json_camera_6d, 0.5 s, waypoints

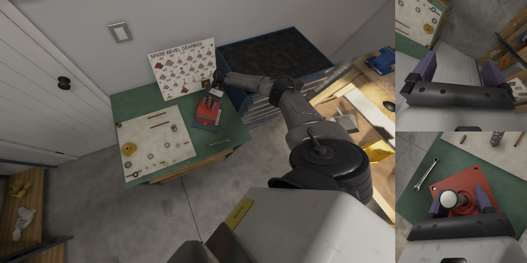R 66 -156 787, -38 85 37, -87 -46 18, 54. L -510 170 141, 0 37 93, -71 66 -26, 94. Base. Head -45 68. Camera 1627, 0 -37 -93
{"right": {"position": [0.066, -0.156, 0.787], "rotation": [-0.323, 0.254, -0.912, -0.868, -0.463, 0.179], "gripper": 0.054}, "left": {"position": [-0.510, 0.170, 0.141], "rotation": [0.706, 0.657, -0.264, -0.708, 0.655, -0.265], "gripper": 0.094}, "base": [0.000, 0.000, 0.000], "head": [-0.784, 1.187]}

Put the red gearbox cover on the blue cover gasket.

{"right": {"position": [0.066, -0.152, 0.801], "rotation": [-0.323, 0.254, -0.912, -0.868, -0.463, 0.178], "gripper": 0.046}, "left": {"position": [-0.510, 0.169, 0.142], "rotation": [0.706, 0.657, -0.264, -0.708, 0.655, -0.264], "gripper": 0.094}, "base": [0.000, 0.000, 0.000], "head": [-0.784, 1.187]}
